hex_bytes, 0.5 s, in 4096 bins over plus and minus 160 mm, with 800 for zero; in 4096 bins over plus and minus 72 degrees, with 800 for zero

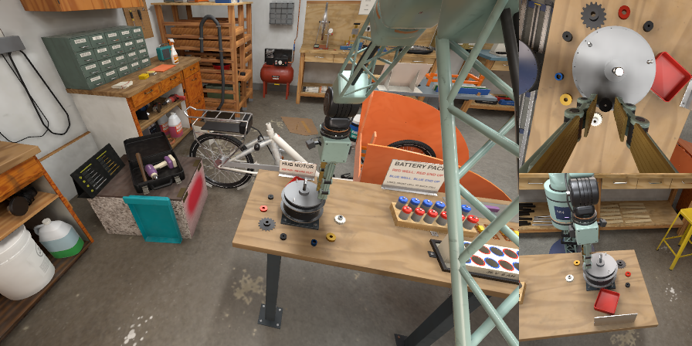R 238 586 669, 0 100 0, 8 0 100, 35. Base. Camera 732, 0 60 80, 100 0 0

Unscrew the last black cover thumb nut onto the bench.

7FE8007F47FE800CD7CD4800800800
